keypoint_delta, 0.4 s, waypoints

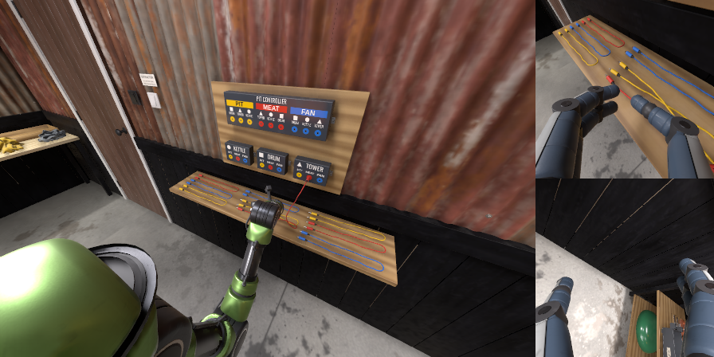R 379 778 111, 61 47 64, 67 -74 -9, 126, tips 0 -75 146, 12 74 147, -12 74 147. L -35 535 574, -41 55 73, 91 21 35, 14, tips 0 16 145, 12 -15 146, -12 -15 146. Base. Head 27 34. Camera 1515, 0 57 82, 100 0 0

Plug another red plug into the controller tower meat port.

R500500500t500500500i500500500m500500500 L469580607410495440425484409t500498499i500501500m500501500 B500500500
